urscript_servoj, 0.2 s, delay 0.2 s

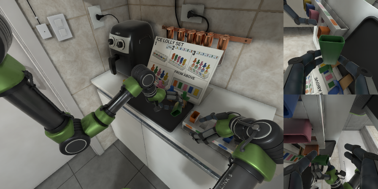R joints -5 12 100 -135 76 5, 543 -9 1016, -23 65 -72, -94 -35 -1, 69, tips 0 -44 145, 12 43 147, -12 42 147. L joints -2 0 119 2 -103 -36, 563 138 1014, 69 -45 -58, -39 45 -81, 35, tips 0 25 145, 12 -28 146, -12 -26 147. Torso joints 698. Base. Camera 218 -169 1489, 36 66 -66, 83 -54 -9
servoj([-0.0938, 0.2154, 1.7478, -2.3648, 1.3234, 0.0879]) # right
rq_move(115) # right
set_thumb([0.000, -0.044, 0.145]) # right
set_index([0.012, 0.043, 0.147]) # right
set_middle([-0.012, 0.042, 0.147]) # right
servoj([-0.0431, 0.0015, 2.0848, 0.0431, -1.8014, -0.6309]) # left
rq_move(184) # left
set_thumb([0.000, 0.025, 0.145]) # left
set_index([0.012, -0.028, 0.146]) # left
set_middle([-0.012, -0.026, 0.147]) # left
set_torso([0.698])
set_base([0.000, 0.000, 0.0000])

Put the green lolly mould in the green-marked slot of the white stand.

servoj([0.0485, 0.1668, 1.8771, -1.9653, 1.2790, -0.3072]) # right
set_thumb([0.000, -0.045, 0.145]) # right
servoj([-0.0324, 0.0026, 2.0465, 0.5793, -1.7508, -0.1487]) # left
rq_move(213) # left
set_thumb([0.000, 0.015, 0.143]) # left
set_index([0.012, -0.022, 0.145]) # left
set_middle([-0.012, -0.017, 0.145]) # left
set_base([0.000, 0.000, 0.0001])
